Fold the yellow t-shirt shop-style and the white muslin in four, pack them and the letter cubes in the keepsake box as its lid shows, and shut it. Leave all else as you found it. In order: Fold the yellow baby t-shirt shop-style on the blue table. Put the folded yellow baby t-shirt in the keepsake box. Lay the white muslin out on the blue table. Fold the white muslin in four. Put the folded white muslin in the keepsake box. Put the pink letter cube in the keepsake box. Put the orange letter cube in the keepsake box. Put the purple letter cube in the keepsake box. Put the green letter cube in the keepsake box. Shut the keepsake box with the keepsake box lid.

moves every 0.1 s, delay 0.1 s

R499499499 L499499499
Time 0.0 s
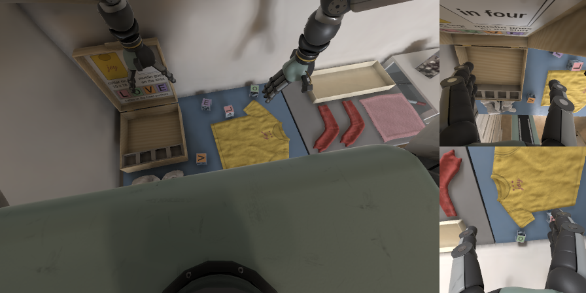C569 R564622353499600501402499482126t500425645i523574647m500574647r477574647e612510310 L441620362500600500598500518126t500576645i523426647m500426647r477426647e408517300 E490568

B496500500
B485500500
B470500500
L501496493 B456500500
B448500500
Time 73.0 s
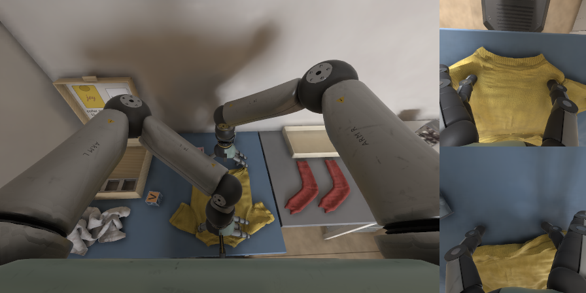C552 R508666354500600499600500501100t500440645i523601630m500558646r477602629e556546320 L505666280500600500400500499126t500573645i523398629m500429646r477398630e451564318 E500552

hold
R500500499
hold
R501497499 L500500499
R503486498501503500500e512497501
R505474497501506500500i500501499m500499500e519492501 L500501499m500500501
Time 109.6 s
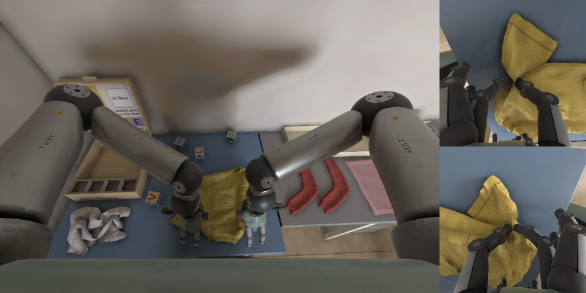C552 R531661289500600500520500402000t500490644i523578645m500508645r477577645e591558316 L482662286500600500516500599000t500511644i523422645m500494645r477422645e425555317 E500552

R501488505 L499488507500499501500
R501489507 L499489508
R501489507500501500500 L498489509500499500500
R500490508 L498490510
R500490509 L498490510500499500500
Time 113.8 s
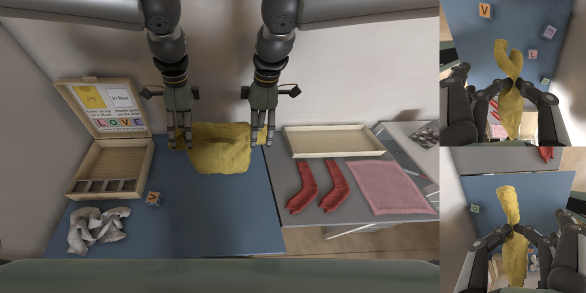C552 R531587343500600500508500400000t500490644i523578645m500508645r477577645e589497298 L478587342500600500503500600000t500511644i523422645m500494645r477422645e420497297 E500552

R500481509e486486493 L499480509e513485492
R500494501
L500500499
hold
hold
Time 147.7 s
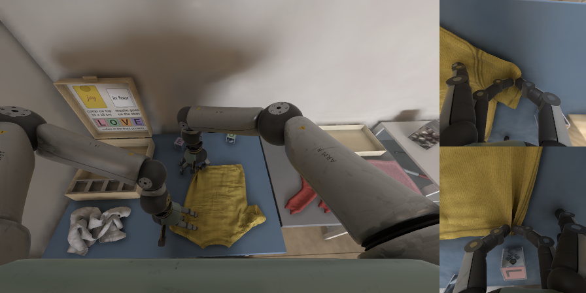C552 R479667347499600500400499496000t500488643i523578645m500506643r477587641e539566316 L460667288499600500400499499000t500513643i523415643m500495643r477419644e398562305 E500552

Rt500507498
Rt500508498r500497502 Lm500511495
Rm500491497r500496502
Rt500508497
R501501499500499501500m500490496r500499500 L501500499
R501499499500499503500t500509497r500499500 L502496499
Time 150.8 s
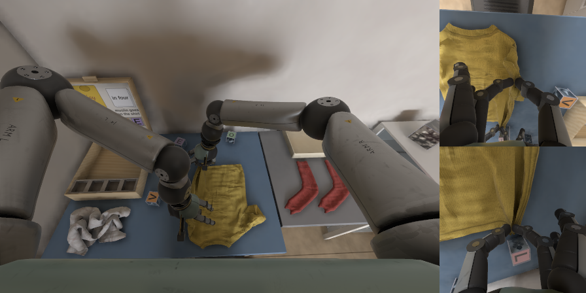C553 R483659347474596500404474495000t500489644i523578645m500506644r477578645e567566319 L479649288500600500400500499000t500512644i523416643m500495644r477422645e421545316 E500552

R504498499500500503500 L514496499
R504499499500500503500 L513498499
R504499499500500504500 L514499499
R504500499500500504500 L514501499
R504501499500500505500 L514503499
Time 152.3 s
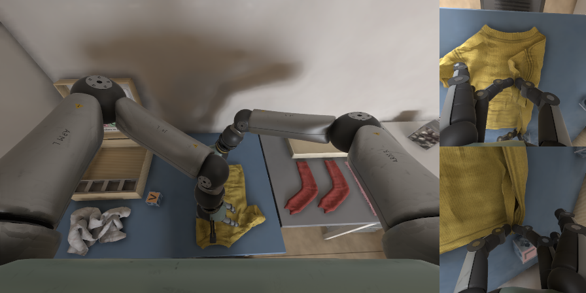C552 R489662347453588499412453496000t500489644i523578645m500506644r477578645e586574314 L499658288500600500400500499000t500512644i523416643m500495644r477422645e442555319 E500552

R502503499500500503500 L506512499
L503508499
R500500499500500501500 L501502499500500500500
hold
L499499499
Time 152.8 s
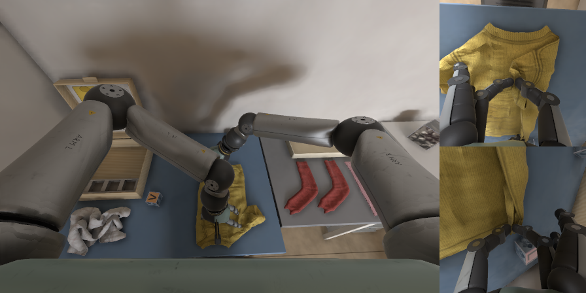C553 R490663347450586499414450496000t500489644i523578645m500506644r477578645e588575313 L501662288500600500400500499000t500512644i523416643m500495644r477422645e444558319 E500552

hold
hold
R499499499 L499500499
R498499499 L498500499
hold
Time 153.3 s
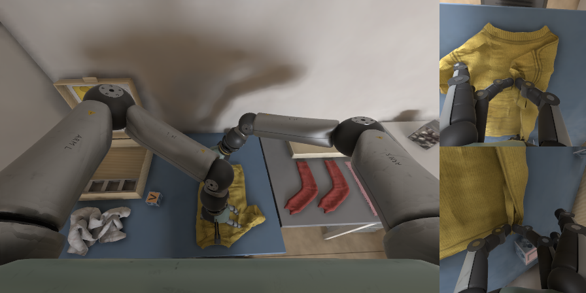C552 R489663347450586499414450496000t500489644i523578645m500506644r477578645e587575313 L501662289500600500400500499000t500512644i523416643m500495644r477422645e443558319 E500552

hold
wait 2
Rt500508496i500502499m500489495r500502499 L501498499t500492497i500497498m500509496r500498499
R500498499t500504499i500512494m500496499r500512494 L501497498t500496499i500489492m500502499r500489495
R500496499500500499500t500495501i500515491m500507502r500518490 L501497498500500501500t500504501i500483487m500491502r500480488e504495501
R500496499t500496501i500519488r500517490 L501498499t500503501i500485489m500492503
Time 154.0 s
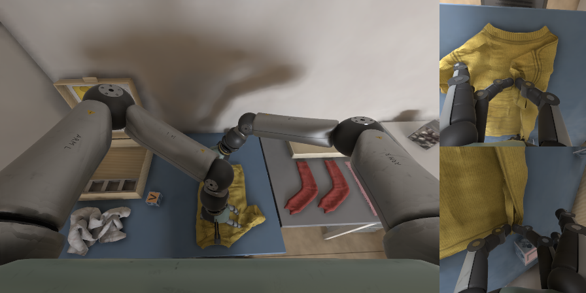C552 R489663347450586499414450496000t500489644i523584642m500506645r477584642e587575314 L501661288500600500400500499001t500512644i523413641m500494644r477416642e444557319 E500552

R500496499500500499500t500492501i500515489m500511502r500513491 L501497499t500508501m500488503r500487491
R500496499t500497500i500511492m500504501r500509493 L501497499t500503501m500495502r500491493
R499497499501500498500t500496500i500505496m500505501 L500498499t500505500m500495500
R500497499m500502500r500503497 L500498499t500501500i500496497m500499500
R500496499500500498500t500495500m500505500r500502498 L500497499t500505500m500496500
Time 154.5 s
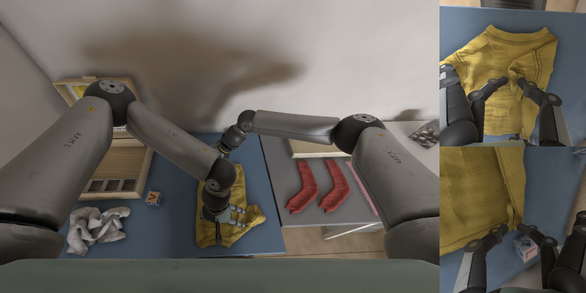C552 R489660347452588500412452495015t500483645i523602629m500516647r477601631e587573314 L502660288499600500400499499017t500518645i523402634m500483647r477399630e445556319 E500552

R500496499t500498500m500501500r500502498 L500497499t500502500i500496496m500499500r500498498
R499496499500500499500t500496500m500504500r500504497 L500497499t500505500i500497497m500495500
R500497499500500499500t500498500m500502500 L500497499t500501500m500499500
R500497499500500498500t500495500m500505500r500502498 L500497499t500504500m500496500
R500496499t500499500m500501500 Lt500501500m500499500
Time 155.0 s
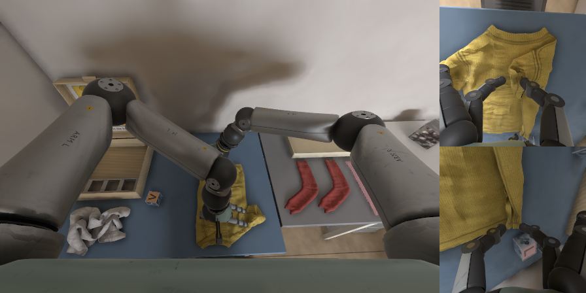C552 R489659347454589500411454496024t500479645i523602629m500520647r477603629e585571315 L502658288499600500400499499025t500522645i523398629m500480647r477399631e445555319 E500552

R500496499500500499500t500496500m500504500 L500498500t500504500m500495500
R500496499500500499500t500493500m500506500 L500497500t500507500m500493500
Rm500506500 Lt500508500m500492500
hold
Rt500498500
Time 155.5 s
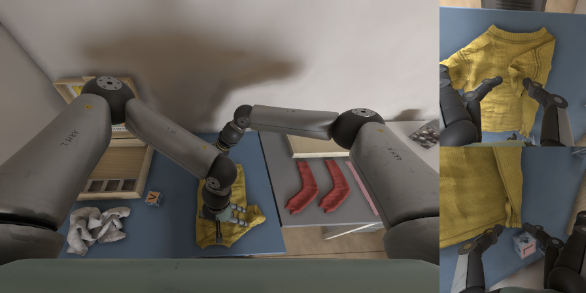C552 R490658347456590500410456496037t500472645i523602629m500527647r477603629e585570315 L502657288499600500400499499040t500529645i523398629m500472647r477399631e445554319 E500552

hold
R500498499500500498500 L499498499
R502488498500500493500 L496488500
R503478498500500488500 L493479501500500499500
R505477498501500486500 L490479502
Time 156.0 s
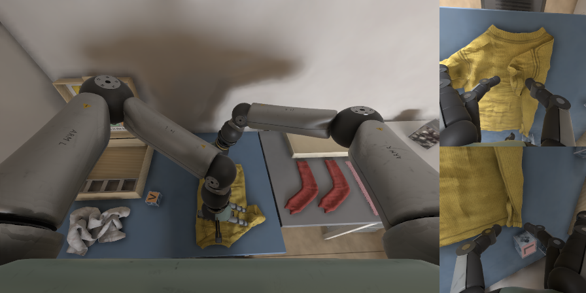C553 R490653346464593499407464496039t500471645i523602629m500528647r477603629e581566317 L500653289500600500400500499044t500531645i523398629m500470647r477399631e442551319 E500552

R508482498501500486500 L488483504
R513487497500500489500e486481505 L488487506
R517490497499500493500e497486502 L487490508t500499500m500501500
R521491496500499494500e504488500 L486492510
R525492495500500493500e505484500 L485493511m500502500r500498498
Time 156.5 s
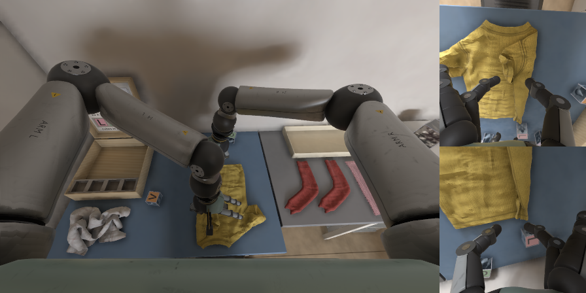C553 R498647346481598500402481495039t500471645i523602629m500528647r477603629e577556319 L494647292500600500400500499043t500531645i523398629m500470647r477399631e432545318 E500552

R529493493500500493500e509481499 L483494512m500501500
R532493493500500493500 L481494514t500499500
R536494493500500494500e516482496 L480494517r500497497
R540496493500500494500e517478495 L480496518
R544497493500500493500e519483494 L478498520
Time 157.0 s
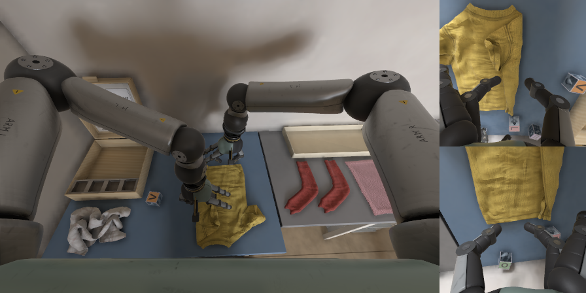C552 R515645343493600500400493495039t500471645i523602629m500528647r477603629e586547317 L484645301500600500400500499041t500530645i523398629m500471647r477399631e418543315 E500552

R543499492499500494500e518489493 L478499518
R526497495500500496500e510490496 L487497512
R509499497
L500500499
hold
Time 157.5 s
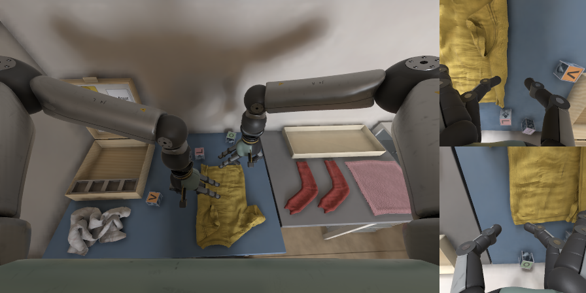C552 R530644341501600500400501495039t500471645i523602629m500528647r477603629e591542316 L477644308500600500400500499041t500530645i523398629m500471647r477399631e411541312 E500552

hold
R499499499
hold
L501499499
hold
hold
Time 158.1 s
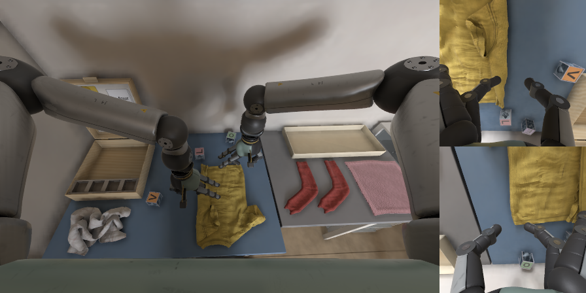C552 R529644341501600500400501495039t500471645i523602629m500528647r477603629e591542316 L477644308500600500400500499041t500530645i523398629m500471647r477399631e412541312 E500552

hold
R501499481t500499500m500501500 L499500511
R502500463m500502500 L498500524t500501500m500499500
R503501457500501501500t500498500 L498500528
R503501459e508501496 L498501527
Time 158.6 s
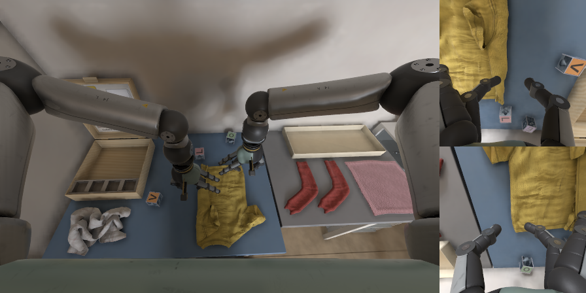C552 R531644329500600502400500500042t500470645i523601631m500529647r477603629e596543314 L477644315500600498400500503042t500531645i523398629m500471647r477398630e411541312 E500552

R502502458498499500500t500498500m500502500 L498501530501498500500t500502500m500499500r500498499e501498500
R500504451i500503497m500501500 L497501538r500497497e504498501
R499505446496488500500t500498500m500502500 L499499544t500502500m500498500
R500499499500500500500i500504496 L500499499500500500500t500499500m500501500r500503503
R498499506500495500500t500498500i500505496m500502500 L501497495500495500500t500499500m500501500r500505505
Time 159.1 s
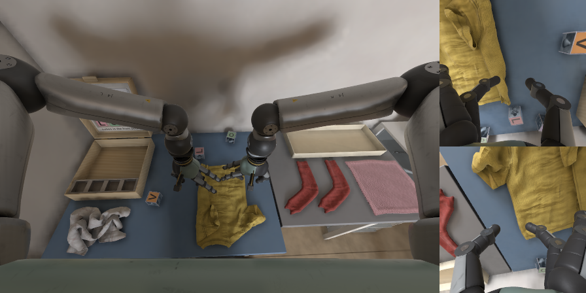C552 R532644324501600503404500526046t500468645i523602629m500531647r477603629e598544313 L476645317500600498405501530044t500532645i523398629m500470647r477394626e410540312 E500552

R498496506503488500500i500502498 Lr500505505
Ri500500501 Lr500503502
Lr500501501
R500500499t500499500 Lt500501500m500499500
R495503495i500499501m500501500 L501502503t500503500m500496500
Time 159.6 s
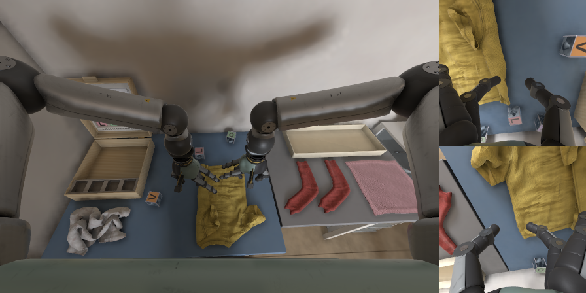C552 R531644323501600504401500515048t500466645i523603629m500532647r477603629e597543313 L476645318500600497402501518044t500532645i523398629m500471647r477397629e411541312 E500552

R488506489t500499500 L501506508
R484508486 L501508511t500503500
R484508487 L502507511
R486508487 L502507511
R487507486 L502507511e508501503
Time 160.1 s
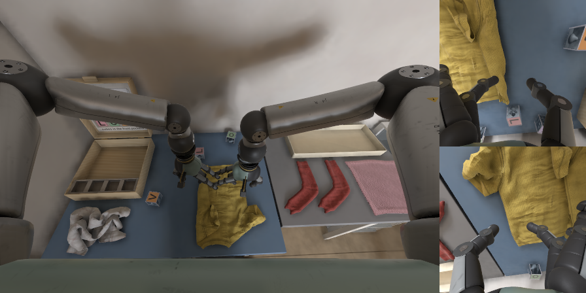C553 R525648318501600504401500516049t500466645i523601631m500533647r477601631e591547316 L476650323500600496402501519050t500534645i523399630m500467647r477398630e413544313 E500552

R486507483e484505505 L504505514e508501503
R485508481i500504496r500505496e484505505 L506504518r500498498
R484508478r500506495 L508504520
R483507475r500507494 L510502523
R482507473 L512501525i500495496r500494494
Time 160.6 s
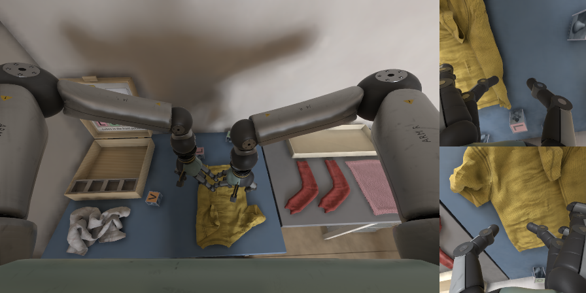C553 R520652315503600506404501528049t500466645i523594636m500533647r477592637e584550318 L476655325499600494404501530050t500534645i523403634m500467647r477404635e415545314 E500552

R481507470i500510492r500511491 L513500528i500492493
R481507468i500513490 L515500530i500492493r500490491
R500499499500500500500i500514489r500515488 L500499499500500500500i500493494r500487489
R501497501500498500500r500517486 L500496498i500492493r500486488
R501497501i500511489r500512488 Li500492492r500490491
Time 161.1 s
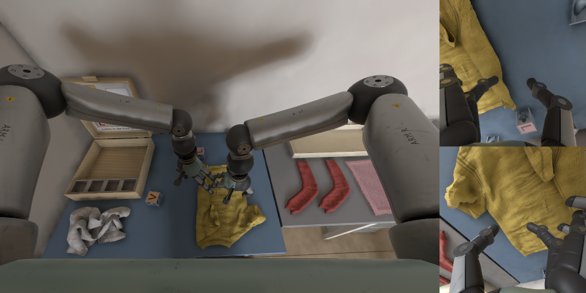C552 R519654314503600506407501537049t500466645i523605627m500533647r477605627e583552318 L476656326499600495407501538050t500534645i523397629m500467647r477394626e416546314 E500552

Ri500502498r500501499 Li500498498r500499500
Ri500501499r500498502 Li500498499r500500501
L500499500i500499499r500502502
R503499498i500501499r500498502 L496499500r500503503
R508499498i500500499r500498502e505494499 L493499500i500500499r500505505
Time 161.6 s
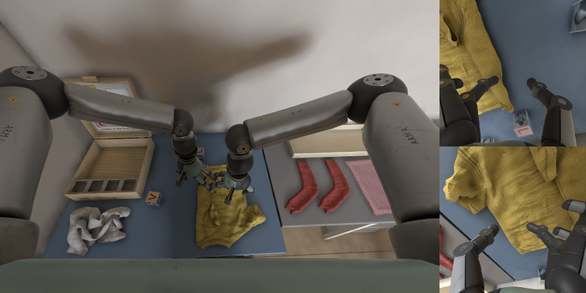C553 R520653314503600506406501533049t500466645i523607625m500533647r477605627e583551318 L475656326499600494406501534050t500534645i523396627m500467647r477394626e415546314 E500552

R511499498i500499501e508489498 L490498500
R511499498i500496503e507490498 L489498500i500502502r500505505
R510499498i500497503e507493498 L490499499r500502502
R510498498 L491498500500500500500r500500499
R510498497 L491498501
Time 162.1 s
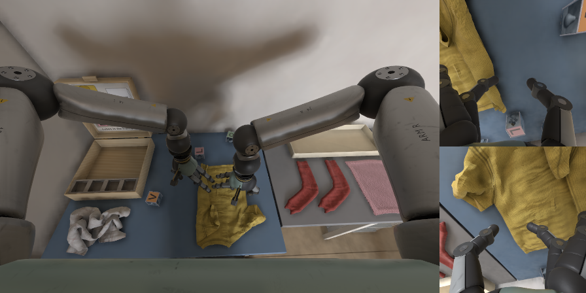C552 R525653314503600506405501532049t500466645i523603629m500533647r477602629e586547317 L470656327499600494405501533050t500534645i523397629m500467647r477399630e411546312 E500552

R510497496 L491498502r500498498
R510497496 L491497503r500496496
R509497495 L491496503r500496496
R509497494 L491496504r500496496
R509496494 L492496504
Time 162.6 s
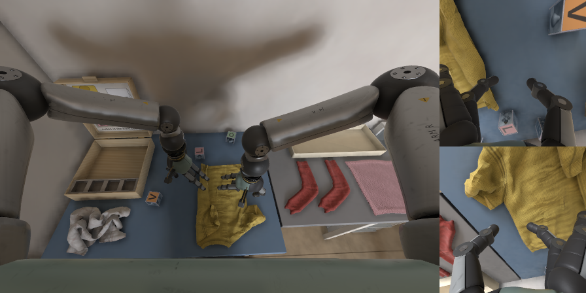C552 R530652312503600507405501532049t500466645i523602629m500533647r477602629e592546316 L465655329499600494406501533050t500534645i523398629m500467647r477400632e407545310 E500552

R506497495 L495497503
hold
L500500499
hold
R500499498 L500499500
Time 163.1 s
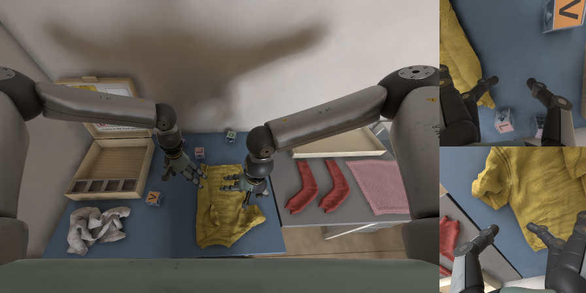C552 R532651311503600506405501532049t500466645i523602629m500533647r477602629e593546315 L464654330499600494406501533050t500534645i523398629m500467647r477400632e406544310 E500552

R499498487499496501500 L501496511501496500500
R497498474497491501500 L502492524502491500500
R495498470497488501500 L504491529503488500500e509496504
R493498472497487501500e492499503 L506492528503487500500e511497505
R491498479497488501500 L508495519503489500500e511500505
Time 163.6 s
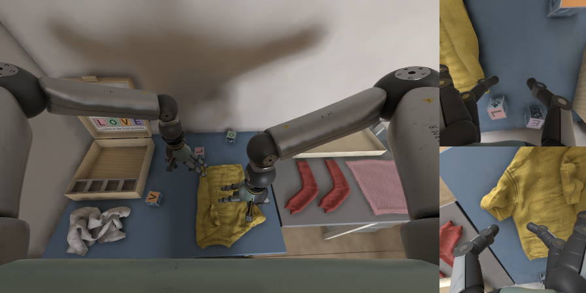C552 R529651298501600502401500513049t500466645i523602629m500533647r477602629e591546316 L466651343500600498401500515050t500534645i523398629m500467647r477400632e410543311 E500552

R489499486497490501500 L509497512503490500500
R484500491498493501500 L512499506502493500500
R478500494499496500500 L517499503501496500500
R472501496500498500500 L521500501500497500500
R468501497500498500500 L524501501500497500500
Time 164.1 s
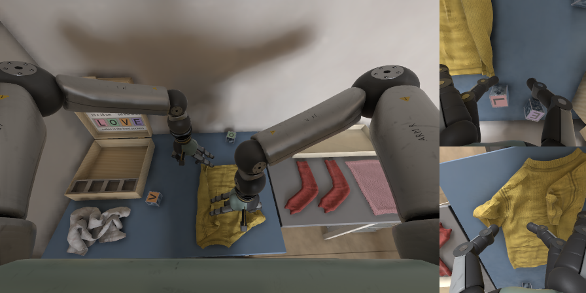C552 R519651294500600500400500504049t500466645i523602629m500533647r477602629e580548319 L473651346500600500400500505050t500534645i523398629m500467647r477400632e416544314 E500552

R466502497500498500500 L526501501
R467503497 L525501500501498500500
R471504498500498500500e470503502 L522502500501497500500
R476504498 L517503500500497500500
R484507499501498501500 L511506499e513504503
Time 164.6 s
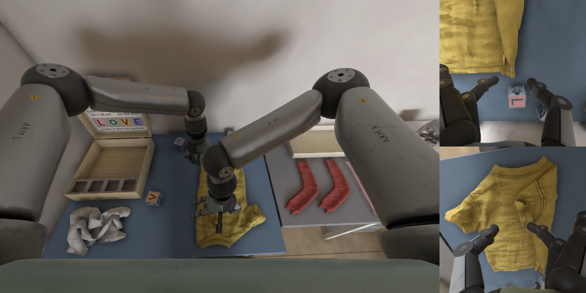C553 R503653293501600499400501500049t500466645i523602629m500533647r477602629e562550320 L485652347500600500400500500050t500534645i523398629m500467647r477400632e427547317 E500552

R492512499 L505511499e507505503
R497519498 L503520499e507513502
R498525499500500500500 L501528499
R499518499 L501521499
R500506500
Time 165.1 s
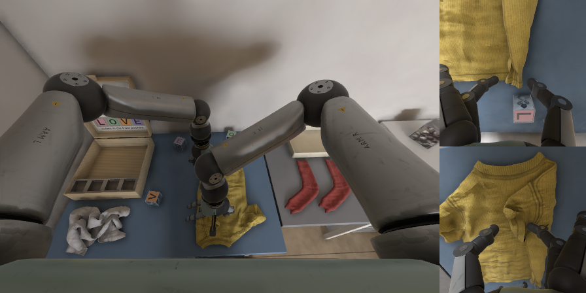C553 R500662293500600500400500499049t500466645i523602629m500533647r477602629e559557320 L487662347500600499400500500050t500534645i523398629m500467647r477400632e430553318 E500552

hold
hold
L500499499
hold
L500500500500499500500
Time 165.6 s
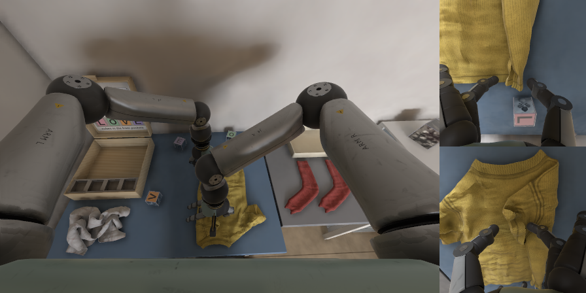C552 R500662293500600500400500499049t500466645i523602629m500533647r477602629e559557320 L487662347500600500400500500050t500534645i523398629m500467647r477400632e430553318 E500552

hold
L500499499
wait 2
R507499499 L507499499
R513500499 L513500499
R516500500 L516500499
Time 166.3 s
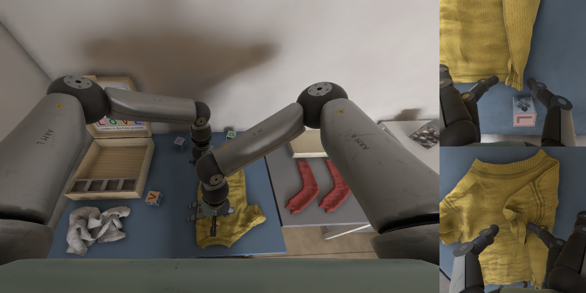C552 R503662293500600500400500499049t500466645i523602629m500533647r477602629e562557320 L490663347500600500400500499050t500534645i523398629m500467647r477400632e433553319 E500552

R515500499 L515499499
R515500499 L515499498
R515500499 L515499499
R515499499e514496499 L515499499
R515499499e514495499 L515499499
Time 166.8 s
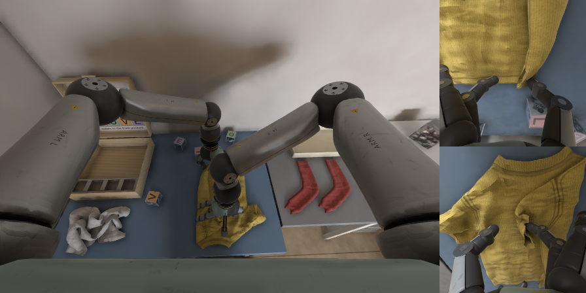C553 R510663294500600500400500499049t500466645i523602629m500533647r477602629e569556320 L497663347500600499400500499050t500534645i523398629m500467647r477400632e440555319 E500552

R515500499 L514499499
R515500498 L514500499
R514498499 L513499499
R512496499 L511497498
R511493499 L509493499
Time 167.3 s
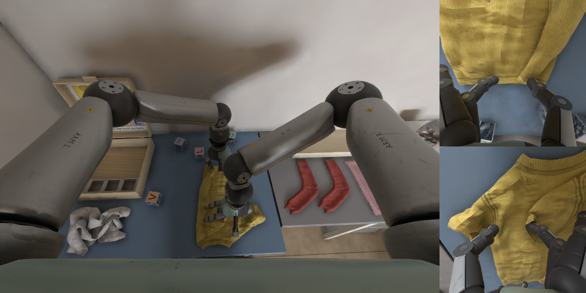C553 R518663294500600500400500499049t500466645i523602629m500533647r477602629e577555319 L504663347500600499400500499050t500535645i523398629m500467647r477400632e446556319 E500552

R510489499 L509490499
R509486499 L509488499
R509485498 L508487499
R509486498 L508487500
R509488498m500499500 L509489499t500499500m500501500r500497498
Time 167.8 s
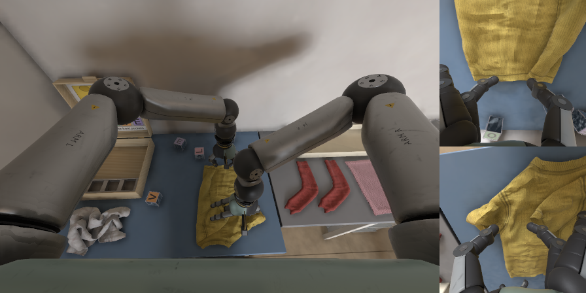C553 R523657293500600500400500499049t500466645i523602629m500533647r477602629e583550318 L509658347500600500400500499050t500535645i523398629m500467647r477400632e450553319 E500552

R510492498 L509492499r500496496
R512495498t500502500m500498500 L510495499t500498500m500502500r500498498
R512497498t500503499m500496499 L510497499t500497499m500504499
R512498498t500507499i500496504m500491498r500498502e513495496 L510498498t500494499i500504503m500510498r500504503e513498500
R513498497t500502500i500501500m500498500r500500499 L510498499t500497500i500500499m500503500r500499500
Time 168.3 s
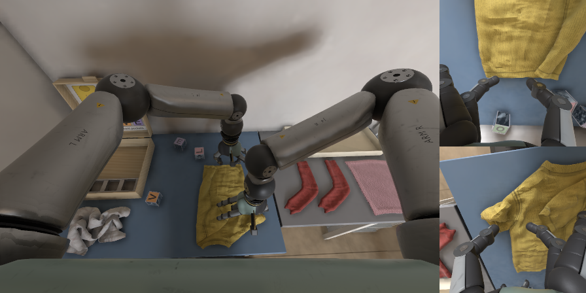C553 R530654293500600500400500499045t500468645i523602629m500530646r477602629e590547316 L515655347500600499400500499045t500533645i523398629m500470646r477398629e455552319 E500552

R514498497t500503500i500499500m500496500r500499500 L511497499t500498500i500499500m500503500r500499500
R514498497t500500501i500501499m500501501r500501499 L511498498t500494499i500502502m500508499r500502502
R515498497t500501500m500498500 L512498498t500498500i500498499m500502500r500499500
R515499496t500505499i500501499m500492498r500502498 L511499498i500499499m500501500
R514499496t500501500i500503497m500500501r500503497 L511499498t500496500i500501501m500505499r500499499
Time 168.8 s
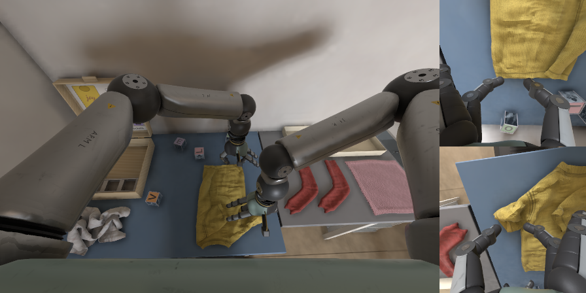C552 R539653292500600500400500499036t500471645i523600632m500525646r477600632e599546312 L522654347500600499400500499033t500528644i523398630m500477646r477399631e461552318 E500552

R508499498t500504499i500502498m500495499r500502498 L506499498t500499501i500499499m500498501r500498498
Rt500500501i500504496m500504501 Li500499499r500499499
R499499499 L499499499
Ri500503498
L499499499
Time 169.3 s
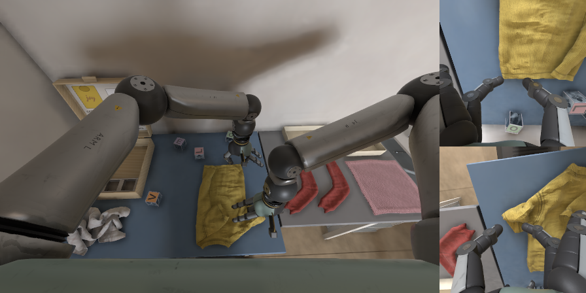C553 R541653292500600500400500499035t500473645i523600632m500526646r477599633e602546311 L524654347500600499400500499034t500527645i523398629m500476647r477398629e463552318 E500552

Ri500504497
R499500498i500502498
L498499498
hold
Ri500503498
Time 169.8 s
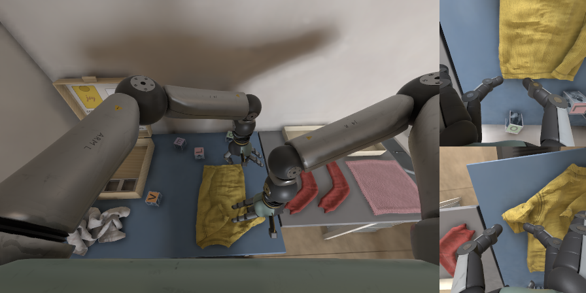C552 R541653291500600500400500499036t500472645i523601631m500526646r477599633e602547311 L524654346500600499400500499034t500527645i523397629m500475647r477398629e463552318 E500552

hold
Ri500502498
R499502498 L499501499
R498507498 L498506500
R498510498t500499500 L498510500501500499500
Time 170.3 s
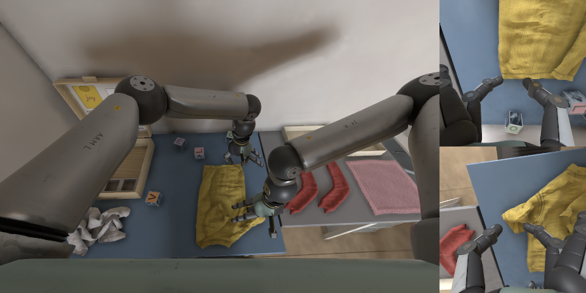C552 R541655291500600500400500499036t500472645i523603629m500526646r477599633e601548312 L523655347500600499400500499034t500527645i523397629m500475647r477398629e463553318 E500552

R498511498 L498511500
R497511498 L498510500
R497511497 L499510499
R498511498500500501500m500501500 L499510500
R498511498e501506500 L498510500
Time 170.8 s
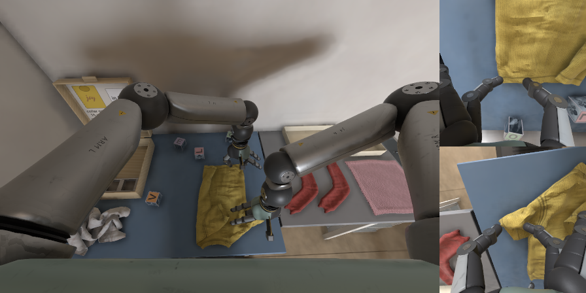C552 R540661290500600500400500499037t500472645i523603629m500526646r477599633e601554312 L523661347500600500400500499034t500527645i523397629m500475647r477398629e463557317 E500552

R498508498 L498507500
L498503499500500499500
hold
L499499499
R500499499
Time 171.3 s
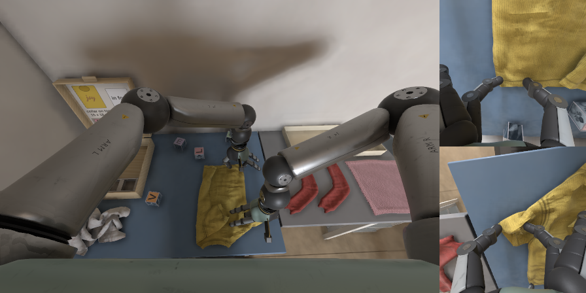C552 R540663290499600500400499499037t500472645i523603629m500527646r477599633e600555312 L523664347501600500400501499034t500527645i523397629m500475647r477398629e463559317 E500552

hold
hold
R499501499 L499501499
R499504499 L499504499
R499506499 L499505499
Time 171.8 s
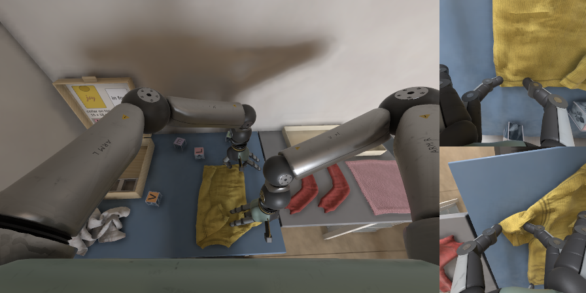C552 R540664290499600500400499499037t500472645i523603629m500527646r477599633e600555312 L523665347501600500400501499034t500527645i523397629m500475647r477398629e463560317 E500552

R499506499 L499505499
R499504499 L499503499
R499502499 L499503499
L499502499
R499501499
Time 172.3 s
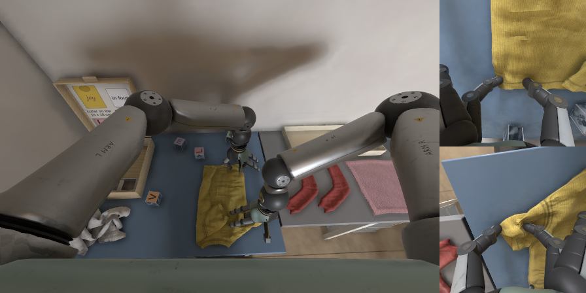C552 R540666290499600500400499499037t500471645i523603629m500527646r477599633e600557312 L523666348501600500400501499034t500527645i523397629m500475647r477398629e464560317 E500552

L499501499
Lm500499500
Rm500501501
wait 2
Rr500504496
R499501499t500501500m500499500 L498501499t500499500m500501500
R498501499t500506498i500498502m500492498r500503497 L497501499t500494499i500502502m500508498r500502502
R496500499t500511497i500494505m500485496r500499500 L496500499t500490497i500506505m500515495r500506505
R496500499t500513497m500482495r500496503 L496500499t500488496m500518494
R496500499t500511498i500494505m500486496r500495504 L497500499t500489497i500506505m500514496r500506505
